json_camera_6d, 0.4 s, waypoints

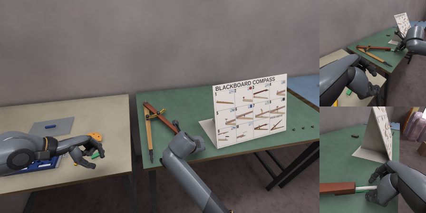R 142 182 719, -18 39 90, 97 -7 23, 13, tips 17 25 123, 25 66 125, 6 44 75, -13 40 67. L -220 183 515, 48 77 42, -34 60 -72, 12, tips 17 -26 124, 25 -66 125, 6 -44 75, -13 -40 66. Base. Head -10 39. Camera 612, 0 -77 -64
{"right": {"position": [0.142, 0.182, 0.719], "rotation": [-0.157, -0.916, 0.369, 0.970, -0.074, 0.229], "gripper": 0.013, "thumb": [0.017, 0.025, 0.123], "index": [0.025, 0.066, 0.125], "middle": [0.006, 0.044, 0.075], "ring": [-0.013, 0.040, 0.067]}, "left": {"position": [-0.220, 0.183, 0.515], "rotation": [0.813, -0.203, -0.545, -0.336, 0.602, -0.725], "gripper": 0.012, "thumb": [0.017, -0.026, 0.124], "index": [0.025, -0.066, 0.125], "middle": [0.006, -0.044, 0.075], "ring": [-0.013, -0.040, 0.066]}, "base": [0.000, 0.000, 0.000], "head": [-0.183, 0.689]}

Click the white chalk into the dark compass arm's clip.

{"right": {"position": [0.142, 0.184, 0.720], "rotation": [-0.158, -0.915, 0.372, 0.971, -0.074, 0.229], "gripper": 0.000, "thumb": [0.017, 0.038, 0.121], "index": [0.024, 0.055, 0.122], "middle": [0.006, 0.044, 0.072], "ring": [-0.013, 0.040, 0.064]}, "left": {"position": [-0.220, 0.183, 0.515], "rotation": [0.813, -0.203, -0.545, -0.336, 0.601, -0.725], "gripper": 0.012, "thumb": [0.017, -0.027, 0.124], "index": [0.025, -0.067, 0.125], "middle": [0.006, -0.044, 0.075], "ring": [-0.013, -0.040, 0.066]}, "base": [0.000, 0.000, 0.000], "head": [-0.182, 0.690]}
